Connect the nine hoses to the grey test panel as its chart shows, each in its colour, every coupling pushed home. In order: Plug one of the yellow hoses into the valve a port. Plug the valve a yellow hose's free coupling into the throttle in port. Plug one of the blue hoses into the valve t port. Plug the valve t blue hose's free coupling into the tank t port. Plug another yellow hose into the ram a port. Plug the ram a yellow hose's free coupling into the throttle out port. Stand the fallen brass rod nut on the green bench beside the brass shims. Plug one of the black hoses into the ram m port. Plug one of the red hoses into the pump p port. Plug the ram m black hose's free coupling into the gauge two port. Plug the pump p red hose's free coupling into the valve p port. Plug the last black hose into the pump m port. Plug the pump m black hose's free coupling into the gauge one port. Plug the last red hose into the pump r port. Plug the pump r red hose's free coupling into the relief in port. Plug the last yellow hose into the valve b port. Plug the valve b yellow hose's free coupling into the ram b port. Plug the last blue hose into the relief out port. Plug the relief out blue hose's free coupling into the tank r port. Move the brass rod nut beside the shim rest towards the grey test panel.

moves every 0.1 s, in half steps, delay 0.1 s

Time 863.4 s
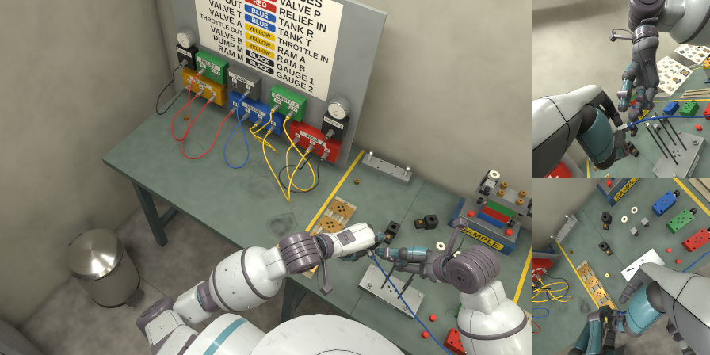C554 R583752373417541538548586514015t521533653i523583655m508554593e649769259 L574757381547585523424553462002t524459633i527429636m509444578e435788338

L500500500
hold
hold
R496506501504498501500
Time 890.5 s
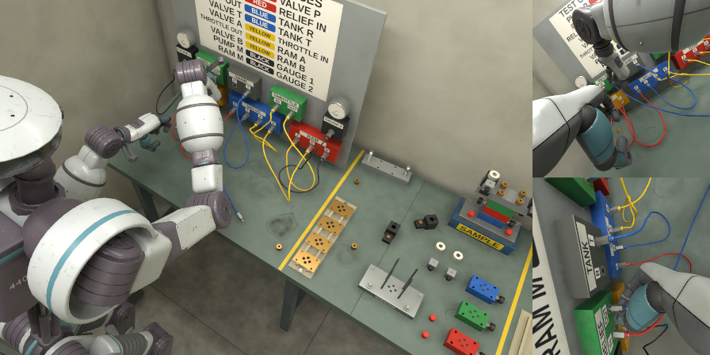C554 R452763556489536593529590468001t521543652i524573655m509556578e461770417 L412780501524590535449543425019t524470633i525414635m509445592e316807399

R500500502
hold
hold
hold
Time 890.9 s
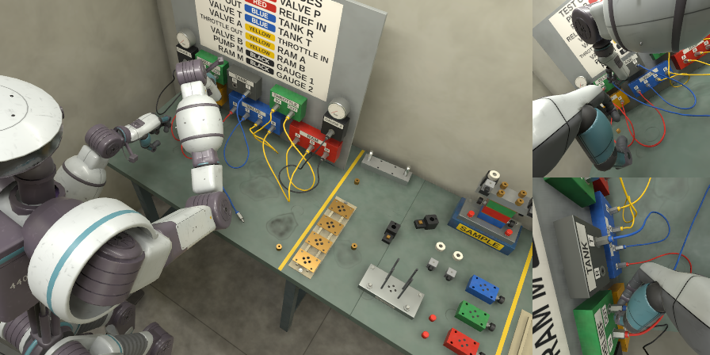C554 R452763556489536593529590468001t521543653i524573655m509556578e461770417 L412780501524590535449543425019t524470633i525414635m509445592e316807399

Rt505521493i504479492
R500500502500500502500t502510497i501490497
Rt499500500i499500500
R502500502t499499500i499500500
Rt500499500i500500499
Ri500500499
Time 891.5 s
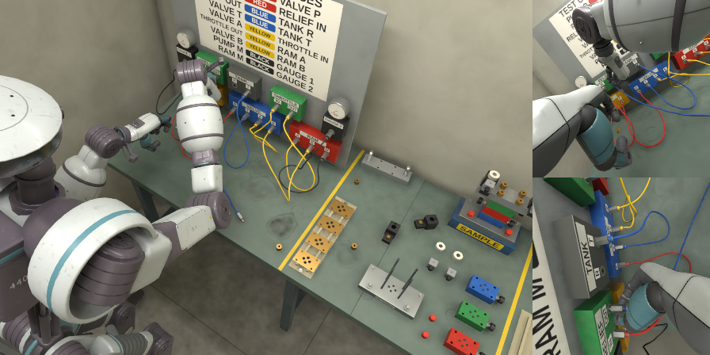C554 R452763556489536593529590469003t520541653i524575655m509556578e461770417 L412780501524590535449543425019t524470633i525414635m509445592e316807399

R500498498t501499500i500501500 L496498503
R500492478500500498500t501495500i500505500m500500502 L481494509e461490524
R502484461499500494500t501492500i499509500m500499506 L460488517e426480544
R497484468496502486500m500499505 L435482527e412474543
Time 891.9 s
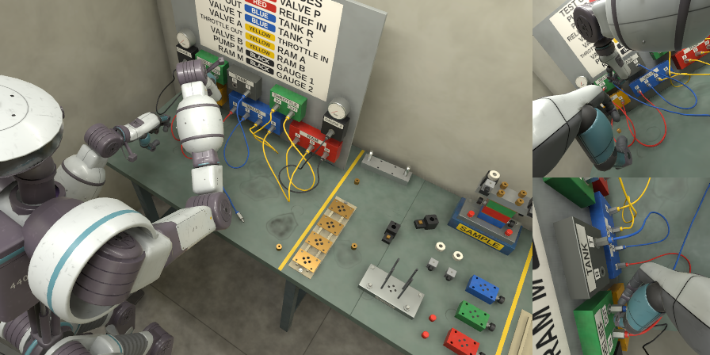C554 R452763554489536593529590468006t521539653i524577655m509556579e462771416 L411780502524590535449543425019t524470633i525414635m509445592e313806401

R492490485494502477500i499504500m500499508 L417478536
R487494496493502471500m500501505 L407476541
R489498498491504469500i500499500m500501505 L406478544
R490494500493504469500m500500503 L406478544
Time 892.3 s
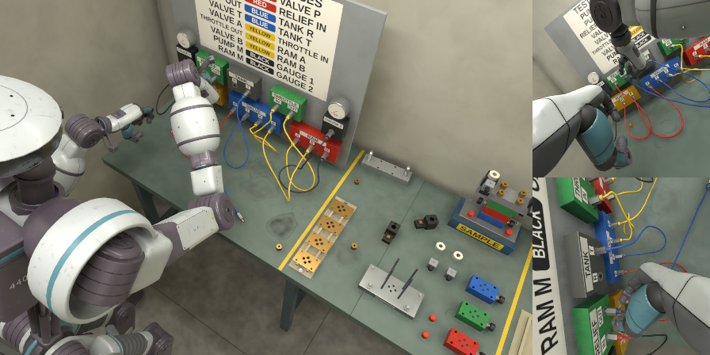C554 R451761550496540592542584465016t521533653i523584655m509554587e464770415 L394775509524590535449543425019t524470633i525414635m509445592e294800408

R490494500493504469500m500500503 L405476542
R490498500491504471500 L405476542
R490494500493502471500m500500502e507476519 L405476542
R490496500493502471500m500500502e513472518 L409478541
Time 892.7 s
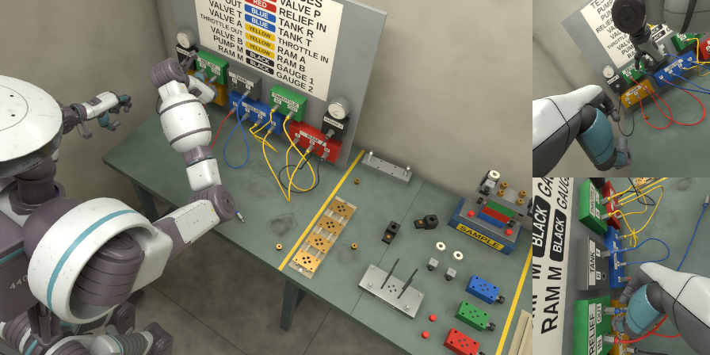C554 R450760549508544589559570460016t521533653i523583655m509555591e463766419 L374770517524590535449543425019t524470633i525414635m509445592e276790410

R490498500493504471500e509472521 L415478538
R490498500493504471500m500500501e505472521 L434482529
R490496500493502469500e505472521 L455490521
R490496500491502469500e505470521 L478494512
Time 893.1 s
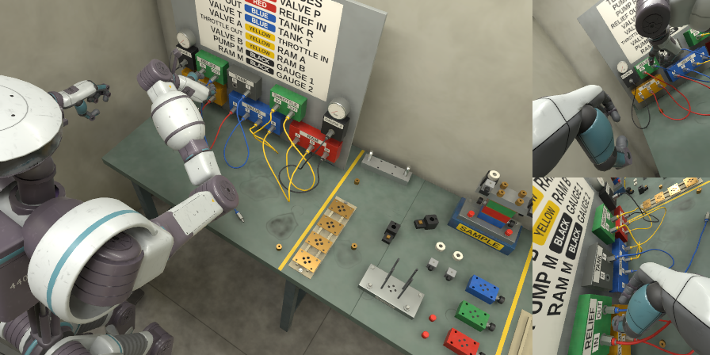C554 R448759549520545587572553456016t521533653i523583655m509555593e466760423 L356766525525590535449543425019t524470633i525414635m509445592e264782410

R490498500491504471500e504468524 L492498503
R490498502493504471500e503466522
R490496502493502471500e503466522
R490496500493502471500e502466522
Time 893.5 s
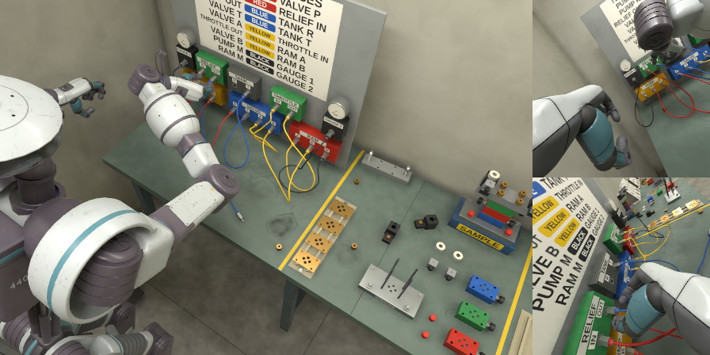C554 R446758549532544584581533452016t521533653i523583655m509555593e467754428 L353765526524590535450543425019t524470633i525414635m509445592e262780410

R490500500491502471500e497472521
R492498499491504471500e491476518
R490498500493504471500
R490498500493502471500e480494511
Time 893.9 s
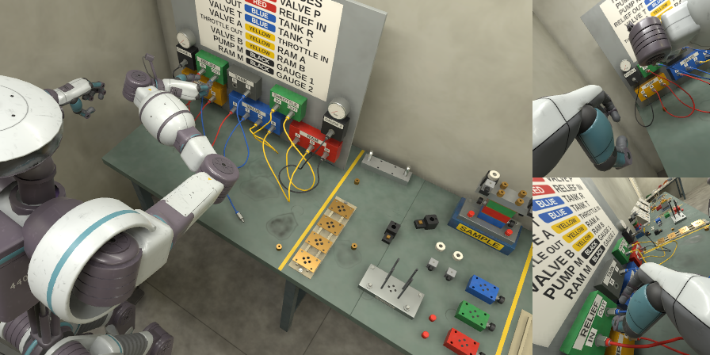C554 R445758548543540581585512449016t521533653i523583655m509555593e466747432 L353765526524590535450543425019t524470633i525414635m509445592e262780410

R490500500493502471500e470520501
R490498500493502471500e463530496
R490502500493504469500e465528496
R490498500493504469500e471520499
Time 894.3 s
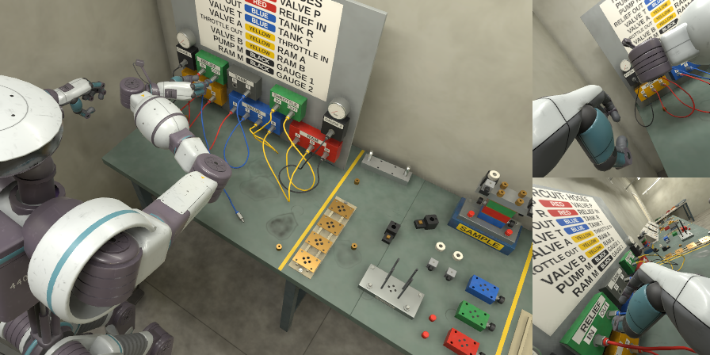C554 R443757548552534578585490448016t521533653i523583655m509555593e460750433 L353765526524590535450543425019t524470633i525414635m509445592e262780410

R490502500493502471500e477516498
R494498499496502474500e486510498
R496500499497502482500
R498504498498500490500
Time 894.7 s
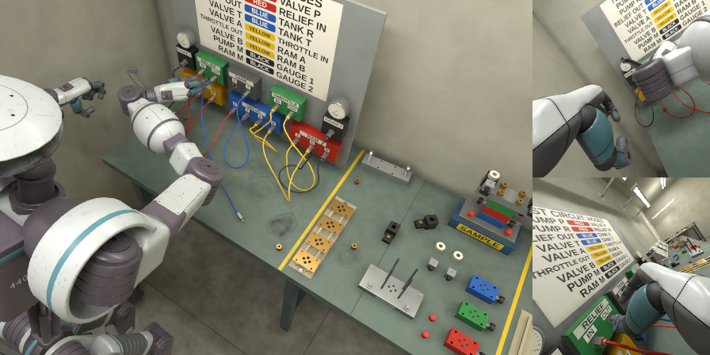C554 R442756548560525576579470447016t521533653i523583655m509555593e455753433 L353765527524590535450543425019t524470633i525414635m509445592e262780410

R498498500
hold
hold
Rt500499501i500502501m500500501
Rt500489502i500514502m499501512
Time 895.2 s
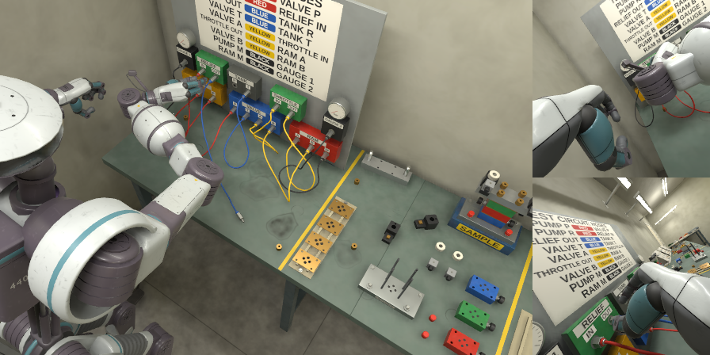C554 R441756548561523576578466447016t521533653i523583655m509555593e455753433 L353765526524590535450543425019t524470633i525414635m509445592e262780410

Rt500473502i503528502m498516540
Rt500462499i507537499m498551556
Rt500465497i509531497m500565546
Ri508518497m502557520
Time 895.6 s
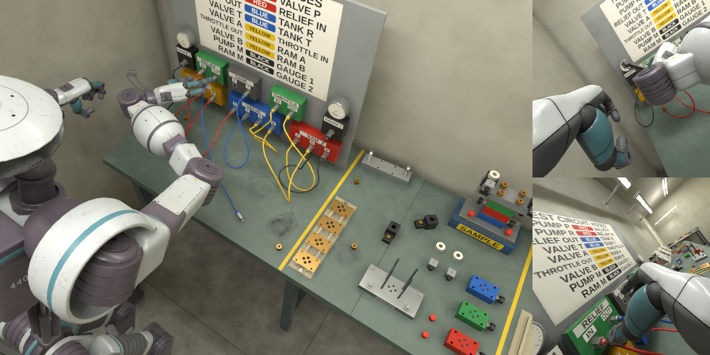C554 R441756548561523576578466447080t521501655i528618656m506585646e455753433 L353765526524590535450543425019t524470633i525414635m509445592e262780410

Rm503531503
hold
hold
R502502502t500507501i500497500m500496499
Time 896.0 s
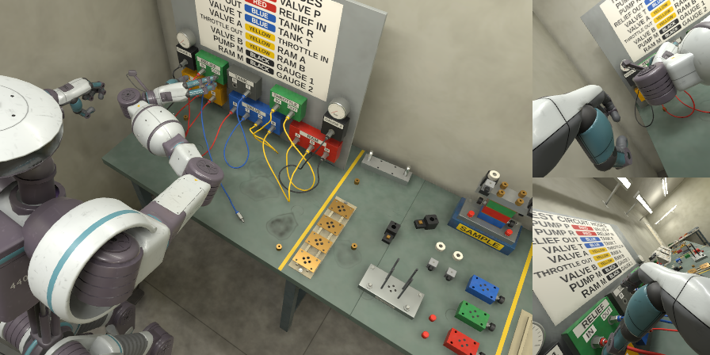C554 R441756548561523576578466447119t521487652i534629654m509629655e455753433 L353765526524590535450543425019t524470633i525414635m509445592e262780410

R502504502t500511502i500493501m500492500
R502506502t500513501i500491500m500490500
R502506502t500511500i500490500m500489500
R504506501t500510500i500490500m500489500
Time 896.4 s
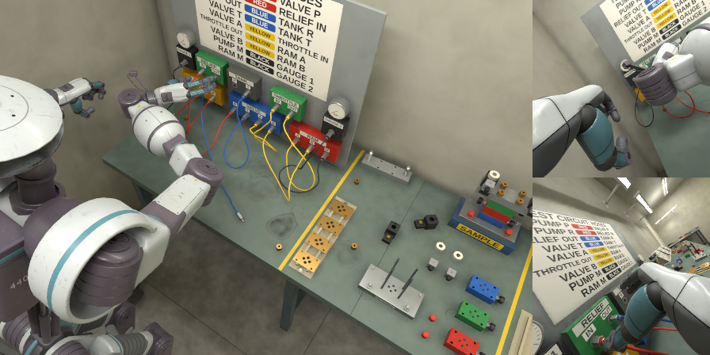C554 R442757548561523576578466447104t522497654i534622655m509622655e455753433 L353765526524590535450543425019t524470633i525414635m509445592e262780410

R504506501t500509500i500490500m500489500
R504506501t500510500i500490500m500489500
R502506502t500511500i500490500m500489500
R502506502t500510500i500489500m500489500
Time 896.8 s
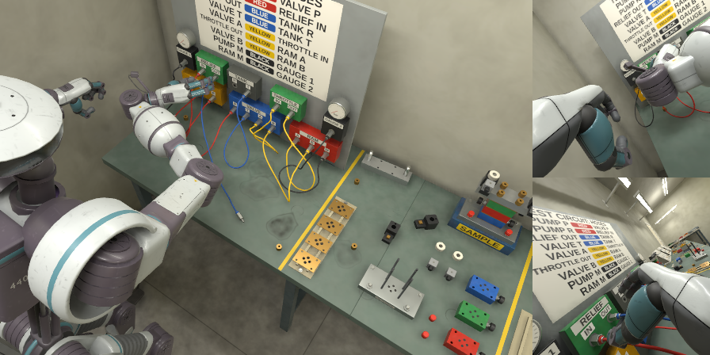C554 R443758549561523576578466447079t522509654i534608655m509608655e455754432 L353765526524590535450543425019t524470633i525414635m509445592e262780410

R502506502t500509500i500489500m500489500
R504506501t499509500i500489500m500489500
R504506501t499509500i500489500m500494500
R506506499t499510500i500495500m500495500
